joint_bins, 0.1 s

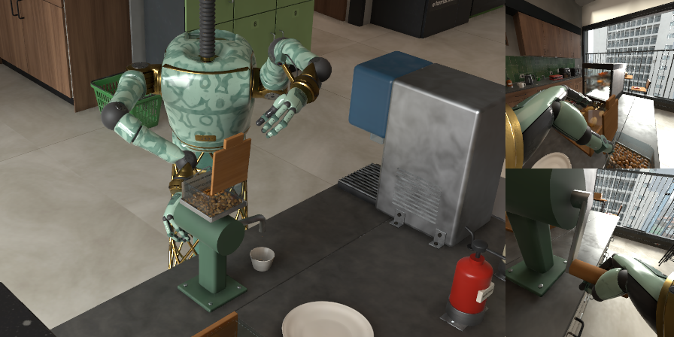R joints 91 12 61 98 35 74 -16, 492 -26 61, 40 41 -82, 71 -70 -1, 0, tips 11 42 101, 17 36 103, 3 41 103. L joints 138 1 -31 49 84 -58 -20, 594 155 427, 30 -73 -62, -95 -18 -25, 74, tips 13 5 104, 17 -80 107, 4 -84 106. Torso joints 778. Camera 1957 136 1083, -87 0 -49, -2 100 3

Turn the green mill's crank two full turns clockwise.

137 125 136 137 140 139 128 0 128 128 128 128 128 128 128 128 128 127 127 128 127 128 129 129 238 128 128 128 128 128 128 128 128 128 128
